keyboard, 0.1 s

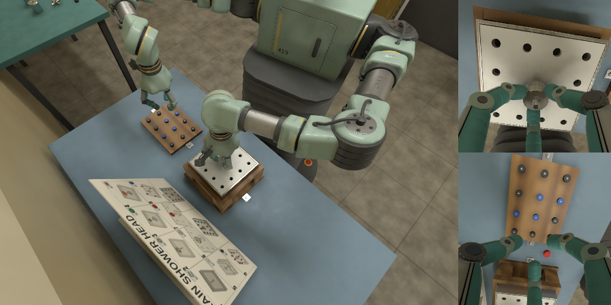R -218 647 536, 0 100 0, 91 0 41, 35, tips 0 -26 147, 22 13 147, -22 12 147. L -25 690 353, 0 100 0, -99 0 14, 24, tips 0 22 146, 16 -9 146, -16 -11 146. Base. Camera 818, -1 88 48, 100 1 0

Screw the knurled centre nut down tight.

L> e12 x15
